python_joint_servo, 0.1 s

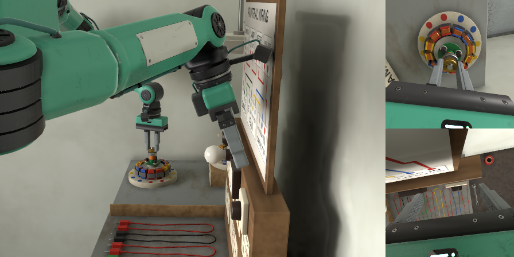R joints 70 54 -73 118 -118 86 -118, 573 -246 409, 35 0 -94, 0 -100 0, 110. L joints -20 76 -21 104 62 -56 -87, 337 534 125, 0 0 -100, -94 34 1, 25. Torso joints 896. Base. Camera 502 -928 653, -1 96 -30, 100 1 1
right.servo_j([1.215, 0.944, -1.279, 2.063, -2.066, 1.497, -2.065])
right.gripper.move(0.110)
left.servo_j([-0.341, 1.324, -0.370, 1.824, 1.086, -0.975, -1.513])
left.gripper.move(0.025)
torso.move(0.896)
base.move(0.000, 0.000, 0.000)

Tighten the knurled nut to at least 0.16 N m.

left.servo_j([-0.304, 1.345, -0.425, 1.824, 1.093, -0.953, -2.013])
left.gripper.move(0.000)
